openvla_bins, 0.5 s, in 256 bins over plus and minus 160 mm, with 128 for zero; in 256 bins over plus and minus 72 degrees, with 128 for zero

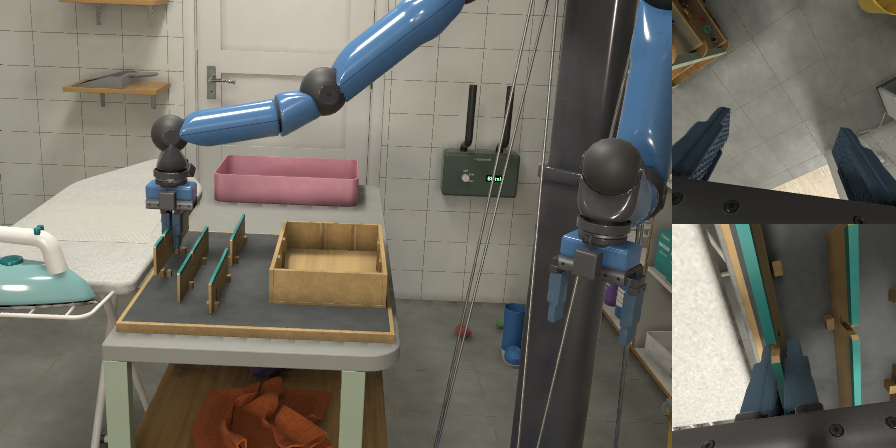R -336 35 1628, -4 96 29, 100 4 -2, 9. L 354 138 1102, -3 96 29, 73 22 -64, 94. Base. Camera 585, 4 -96 -29

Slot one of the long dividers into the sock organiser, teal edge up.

130 93 118 128 128 128 1 128 128 128 128 128 128 255 128 128 128
